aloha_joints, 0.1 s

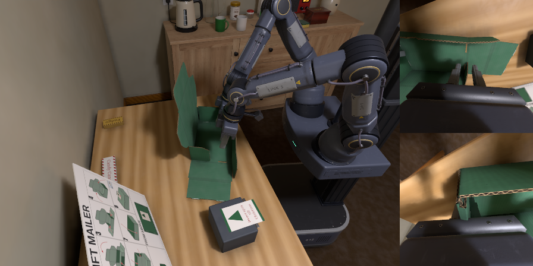R joints -16 40 3 107 -55 34 72, 495 -93 21, 30 -3 -95, 17 99 2, 14. L joints -12 29 0 96 -25 52 15, 510 156 119, 17 -3 -98, 18 98 0, 27. Torso joints 405. Base. Camera 627 787 758, -4 -73 -68, -100 6 -1
[-0.208, 0.500, -0.005, 1.669, -0.437, 0.906, 0.256, 0.25, -0.279, 0.703, 0.050, 1.867, -0.957, 0.599, 1.250, 0.13, 0.405, 0.000, 0.000, 0.000]

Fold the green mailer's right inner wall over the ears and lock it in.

[-0.209, 0.498, -0.004, 1.665, -0.436, 0.912, 0.255, 0.25, -0.335, 0.718, -0.012, 1.887, -1.034, 0.567, 1.346, 0.20, 0.403, 0.000, 0.000, 0.000]
